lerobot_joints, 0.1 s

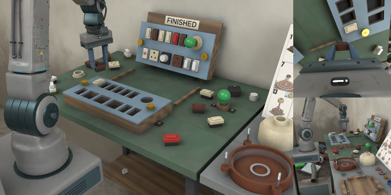R joints -20 12 3 112 -1 55 129, 454 165 99, 0 0 -100, -96 27 0, 43. Torso joints 398. Camera -324 -735 565, 67 58 -47, 64 -77 -4
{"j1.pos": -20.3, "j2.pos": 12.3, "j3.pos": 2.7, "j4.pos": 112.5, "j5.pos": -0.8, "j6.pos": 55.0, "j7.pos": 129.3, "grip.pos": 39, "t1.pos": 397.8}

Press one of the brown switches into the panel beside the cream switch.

{"j1.pos": -16.6, "j2.pos": 6.8, "j3.pos": 2.4, "j4.pos": 119.5, "j5.pos": -1.0, "j6.pos": 53.6, "j7.pos": 115.9, "grip.pos": 28, "t1.pos": 397.7}
